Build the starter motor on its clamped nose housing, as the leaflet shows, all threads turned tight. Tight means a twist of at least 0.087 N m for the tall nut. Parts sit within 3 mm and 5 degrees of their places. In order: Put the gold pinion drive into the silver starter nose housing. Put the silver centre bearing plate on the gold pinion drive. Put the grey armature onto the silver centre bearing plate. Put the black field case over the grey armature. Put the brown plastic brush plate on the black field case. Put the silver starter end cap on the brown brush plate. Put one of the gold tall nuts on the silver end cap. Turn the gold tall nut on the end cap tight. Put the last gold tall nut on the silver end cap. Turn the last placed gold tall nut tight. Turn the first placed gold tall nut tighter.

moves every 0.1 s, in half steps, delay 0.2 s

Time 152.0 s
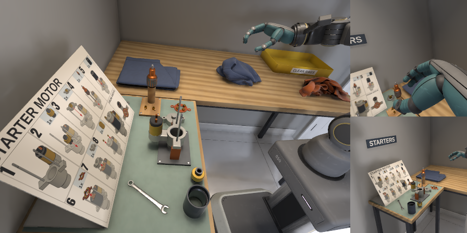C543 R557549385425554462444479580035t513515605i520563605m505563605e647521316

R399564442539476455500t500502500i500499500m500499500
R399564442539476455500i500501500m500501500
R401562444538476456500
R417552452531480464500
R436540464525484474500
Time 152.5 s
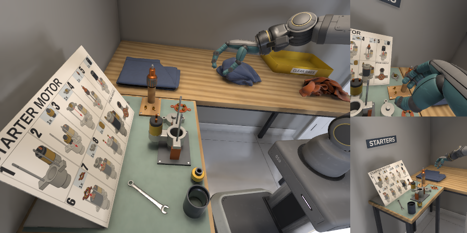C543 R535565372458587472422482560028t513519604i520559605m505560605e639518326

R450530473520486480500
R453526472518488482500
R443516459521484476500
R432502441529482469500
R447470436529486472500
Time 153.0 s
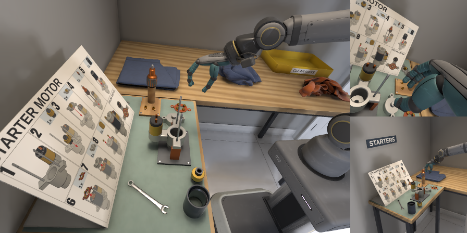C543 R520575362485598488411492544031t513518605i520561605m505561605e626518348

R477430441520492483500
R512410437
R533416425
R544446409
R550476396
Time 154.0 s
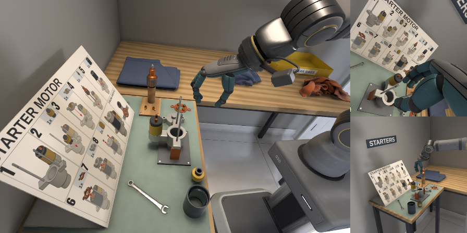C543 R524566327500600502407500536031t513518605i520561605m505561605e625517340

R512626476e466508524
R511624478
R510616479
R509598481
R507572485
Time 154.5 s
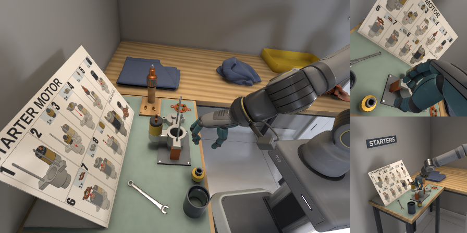C543 R526592322501600502407500536031t513518605i520561605m505561605e619519344

R505542491
R503518497
hold
R499500502
hold
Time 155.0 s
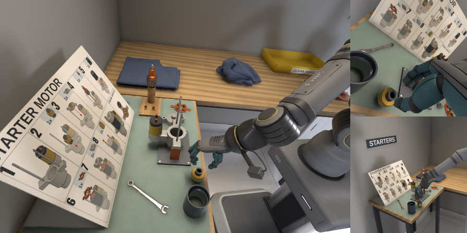C543 R528608319501600501407500536031t513518605i520561605m505561605e612521345

hold
R499510502
R497528503
R497538503
R497540503
R499534502
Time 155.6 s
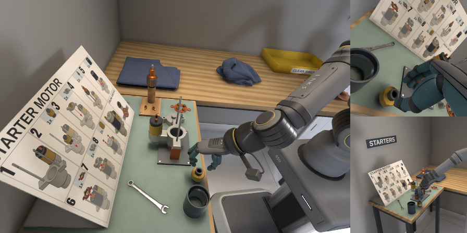C543 R528612319501600501407500536031t513518605i520561605m505561605e610523346

R499530502t500502500i500499500m500499500
R499520502t500506500i500496500m500496500
R499512502
Rt500505500i500495500m500495500
Rt500505500i500495500m500495500
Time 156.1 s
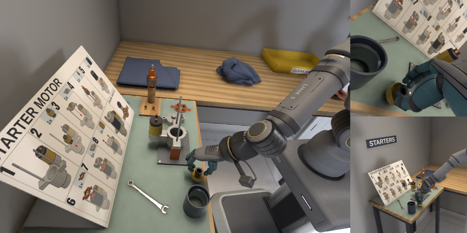C543 R528618319501600501407500536025t513521605i520559605m505559605e606524346

Rt500504500i500495500m500495500
R499500502t500500499i500495500m500495500
Rt500502499i500499500m500499500
Rt500508498i500498499m500498499
Rt501514497i499496499m500497498
Rt501516495i499495498m500495497
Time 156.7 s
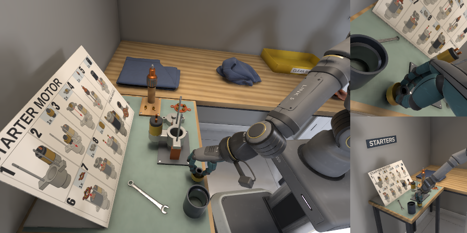C543 R527618319501600501407500536017t513523605i520553606m505553605e606525346

Rt501514496i499494498
Ri499493498m500493498
Rm500493498
R497494500
R496480502
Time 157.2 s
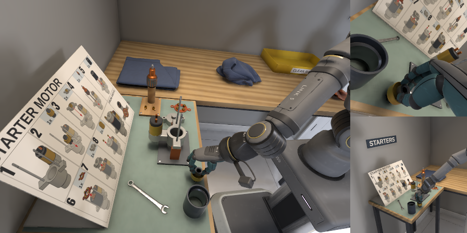C543 R528618319501600501407500536014t513526604i520553605m505553605e606525346

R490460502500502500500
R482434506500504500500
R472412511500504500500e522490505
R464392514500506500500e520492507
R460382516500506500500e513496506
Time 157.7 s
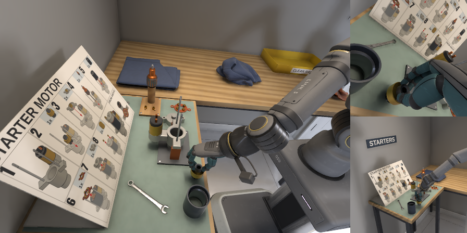C543 R525610320501600501407500537014t513526604i521553605m506553605e609523346

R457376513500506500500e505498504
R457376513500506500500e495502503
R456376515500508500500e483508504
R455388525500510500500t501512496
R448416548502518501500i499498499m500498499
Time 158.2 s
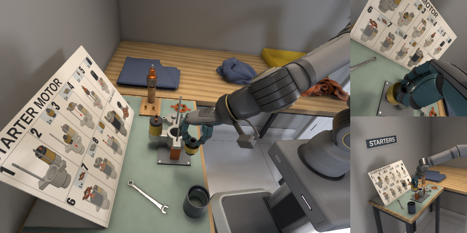C543 R516582323501600501409500542003t513533603i520549604m505549604e610523348

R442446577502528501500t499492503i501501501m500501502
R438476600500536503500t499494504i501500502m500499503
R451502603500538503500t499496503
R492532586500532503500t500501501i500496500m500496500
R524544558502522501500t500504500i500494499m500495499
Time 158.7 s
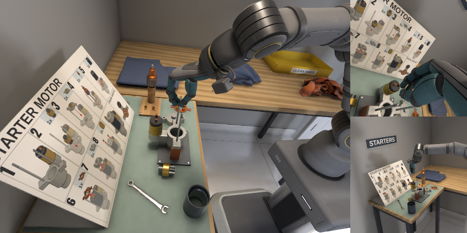C543 R504567338501600501419500558002t513533604i520548605m505547605e600529349

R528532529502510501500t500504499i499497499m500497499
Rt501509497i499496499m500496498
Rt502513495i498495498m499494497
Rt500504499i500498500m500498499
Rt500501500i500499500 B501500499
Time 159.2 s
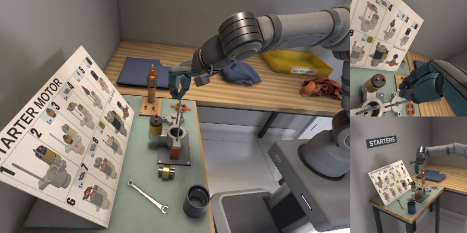C543 R506574348500600502427499568000t513536604i520543605m506543605e603527351

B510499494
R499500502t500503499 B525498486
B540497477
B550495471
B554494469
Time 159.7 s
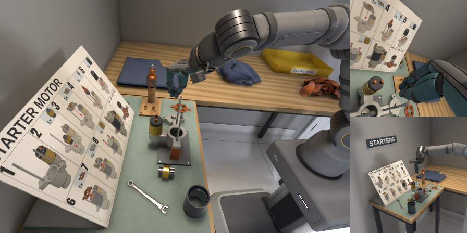C543 R500573351499600502429498570000t513536604i520543605m506543605e594527352

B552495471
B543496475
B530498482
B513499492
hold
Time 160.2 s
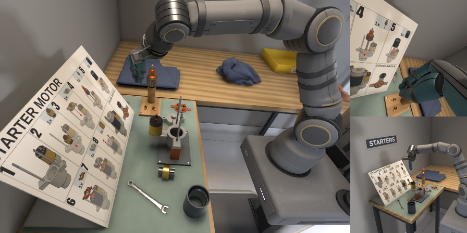C543 R475574366500600502436499577000t513536604i520543605m506543605e571527357

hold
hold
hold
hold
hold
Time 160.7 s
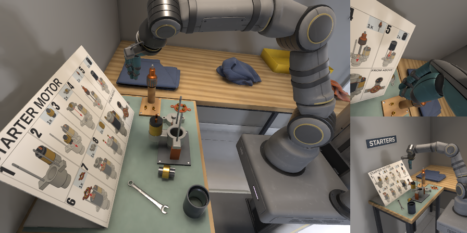C543 R474574367500600502437498577000t513536604i520543605m506543605e571527357

R492514485504508498500
R483530467507518495500t500497500i500504500m500504500
R476550442512530492500t500484501i501513501m500515501
R479562426515538489500t500475501i501521501m501524501
R495570414518540489500t500477500i500521500m500519500
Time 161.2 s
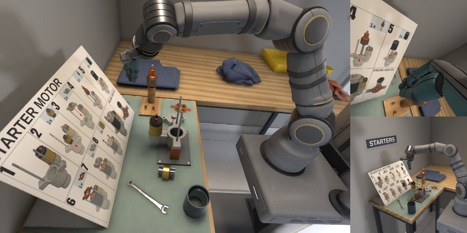C543 R472577364502600504442498582000t513534604i520545605m506545605e564530354

R515572410518542489500t500486499i499514499m499513499
R533568410518542489500i499507499
R541566409518542489500
R549564410518540489500
R554562412516538490500
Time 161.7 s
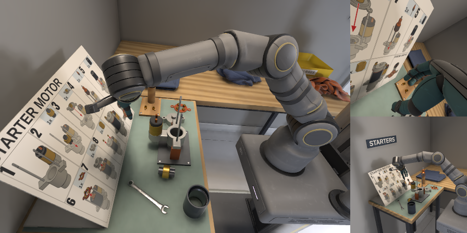C543 R473591346513598514468491594046t513510604i520568605m505568605e551540343

R565560421515536489500e487540441
R574558432513534490500e500522442
R581552443511530491500e510504445
R579546454509526492500e512498455
R564536465508520494500
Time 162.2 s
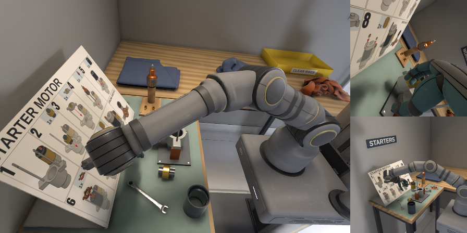C543 R489607325527594521498479598047t513509604i520569605m505569605e546551326

R544526477505514497500
R523514488503508497500
hold
hold
hold
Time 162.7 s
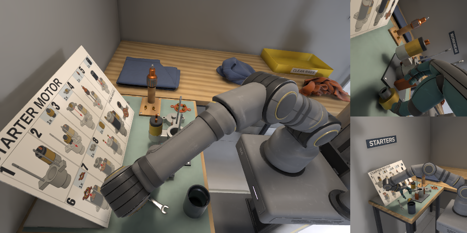C543 R500614318533592522510474596047t513509604i520569605m505569605e548551322

hold
hold
hold
R500498503
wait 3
R505518504499500502500
R510534506
R513544509
R512540508499498502500
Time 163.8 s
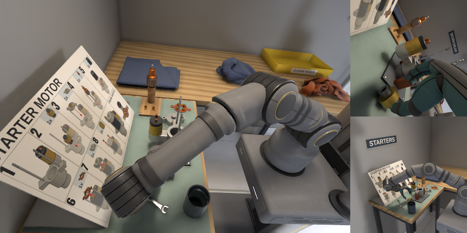C543 R501616319533592521510474596047t513509604i520569605m505569605e547551322

R509534508
R508526507t500504500i500497500m500498500
R505518507t500506500i500495500m500496500
Rt500506500i500495500m500496500
R500504503t500505500i500495500m500496500
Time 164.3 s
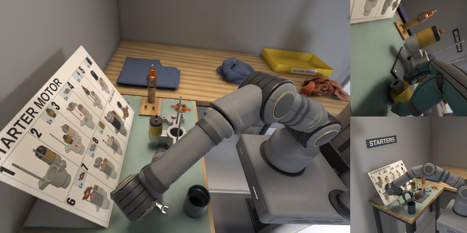C543 R503624320532592521509475596045t513511604i520568605m505568605e547551323

Rt500504500i500495500m500496500
Rt500500501i500499500m500496500
Rt500498500m500499500
Rt500507499i500496500m500498500
Rt501516497i499493499m500496499
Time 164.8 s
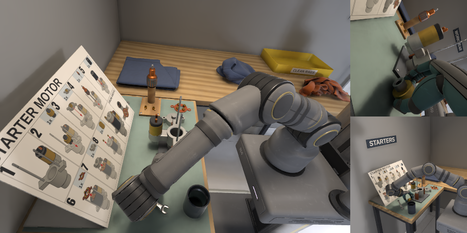C543 R503625320532592521509475596036t513515605i520563606m505563605e547551323

Rt501521495i499490498m500493498
R502496501t501518496m500492498
R502482501t501519495i499489497m500490497
R499466502
R496456502i499489498
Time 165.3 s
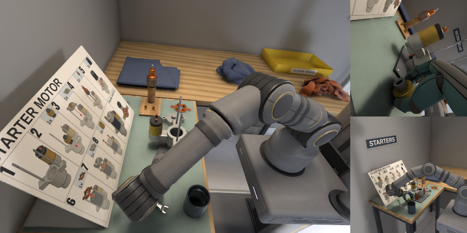C543 R503625320532592521509475596032t513517604i520562605m505563605e547551323

R492450501t502520495i499490498m500491498
R483440501499498502500
R472426499
R462408499497496503500
R455396501493494505500
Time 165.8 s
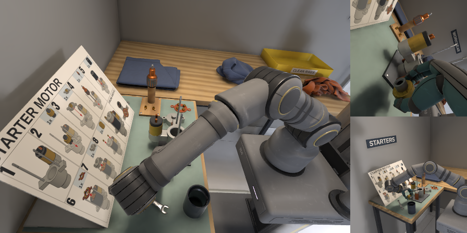C543 R502615320532592521509475596032t513517604i520561605m506562605e549548323

R452394509488486511500
R454404523480478517500
R463434537472470523500
R474464546465464528500
R483488551463460531500
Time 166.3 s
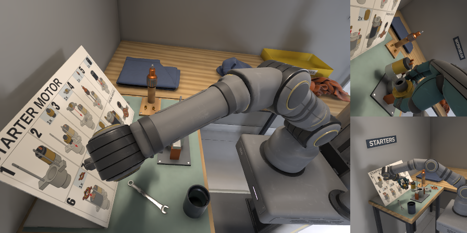C543 R492594321524596516502483598032t513517604i520561605m506562605e552544324

R487496552461460533500
R487498552461460533500
R485498551461460533500
R484498552461458533500
R484500552461458533500
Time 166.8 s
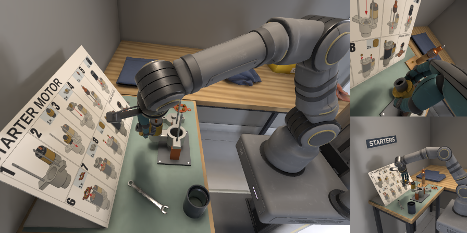C543 R486590333497599488470510595032t513517604i520561605m506562605e573523340

R483500554461458533500
R481500552461460533500
R480500554461460533500
R479500555461460533500
R480504557461460533500
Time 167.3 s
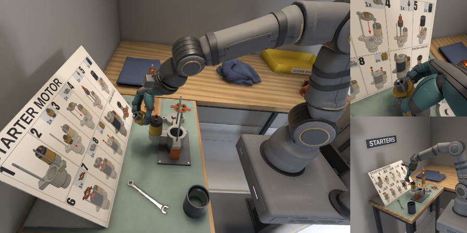C543 R482590342483589458440524576032t513517604i520561605m506562605e583519345

R481510555461460533500
R487528552460460534500
R495548549459460536500
R508572546459460536500
R517592544459460536500
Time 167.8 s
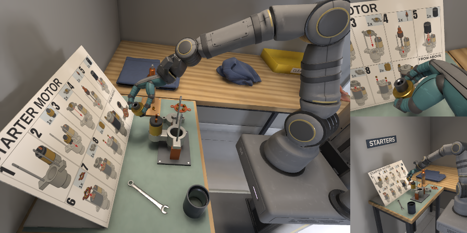C543 R479593353481568429414524545032t513517604i520561605m506562605e582524363

R520602541461460533500
R520602535464464530500
R516584527472472523500
R514562517481480516500
R508532509491490508500
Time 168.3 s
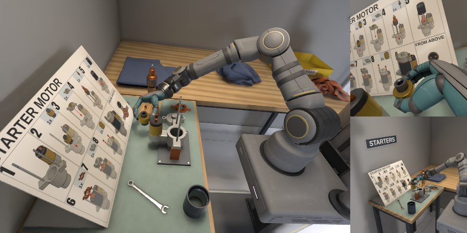C543 R483614363494537407400505508032t512517604i520561605m506562605e577559396

R505514504
hold
R500498500500500500500
Rt504520495m499490497
R498498499
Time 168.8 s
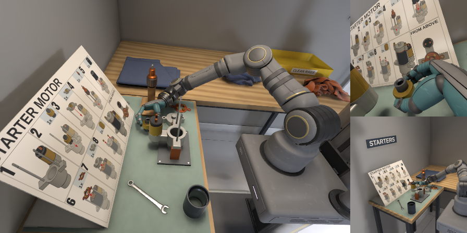C543 R485620365498531405400500502032t512517604i520561605m506562605e576565398

R500498497503498500500
R500500497507498498500
R500500497510498498500
R500500497510500498500
R500500494510500498500
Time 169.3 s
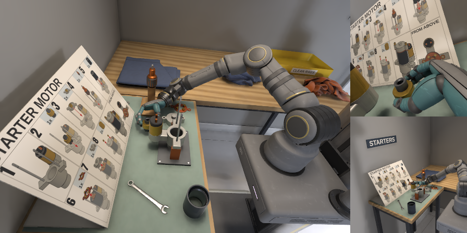C543 R485620365499532405400501501032t514517604i520561605m505562605e576565398

R500500497510500498500
R500504497507500498500
R498506499506500500500
R500510497t501520495m500491497
R501510498
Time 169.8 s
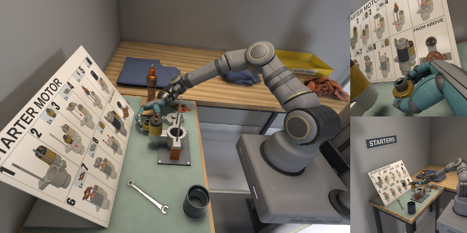C543 R485621364500539408400502501032t514517604i520561605m505562605e575562396

R500508500501500498500
hold
hold
hold
hold
